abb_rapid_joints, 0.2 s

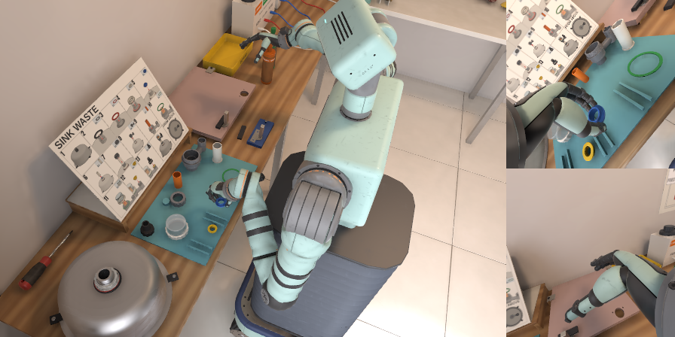R joints -17 59 28 127 74 -55 92, 421 -405 1057, 52 63 -57, 77 -64 0, 81, tips 13 -10 103, 18 89 104, 3 90 105. L joints 3 13 -44 126 19 -103 68, 319 52 825, -1 -1 -100, -98 17 0, 30, tips 13 -17 105, 20 -60 105, 5 -59 105. Torso joints 286. Base. Camera 30 681 1839, 19 -61 -77, -93 -37 6
T_ROB_R: MoveAbsJ [-17.2,59.3,27.6,127.1,73.8,-54.5,92.3], vmax, fine, tool0;
T_ROB_R: g_MoveTo 80.6;
T_ROB_R: Set_thumb [12.7,-10.4,103.3];
T_ROB_R: Set_index [17.8,89.0,104.3];
T_ROB_R: Set_middle [3.4,89.6,105.3];
T_ROB_L: MoveAbsJ [3.3,13.4,-44.0,126.2,19.5,-103.4,68.4], vmax, fine, tool0;
T_ROB_L: g_MoveTo 30.3;
T_ROB_L: Set_thumb [13.2,-16.7,104.8];
T_ROB_L: Set_index [20.2,-59.6,105.1];
T_ROB_L: Set_middle [5.4,-59.5,105.4];
Set_torso [285.7];
Set_base [0.0,0.0,0.0];

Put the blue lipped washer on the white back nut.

T_ROB_R: MoveAbsJ [-17.3,59.3,27.6,127.0,73.9,-54.5,92.2], vmax, fine, tool0;
T_ROB_R: Set_thumb [12.6,-10.3,103.3];
T_ROB_L: MoveAbsJ [3.4,18.5,-36.2,130.5,28.4,-103.3,65.1], vmax, fine, tool0;
T_ROB_L: g_MoveTo 15.5;
T_ROB_L: Set_thumb [13.8,-28.1,102.8];
T_ROB_L: Set_index [19.3,-53.5,103.7];
T_ROB_L: Set_middle [5.3,-53.5,103.2];
Set_base [0.2,-0.1,0.0];
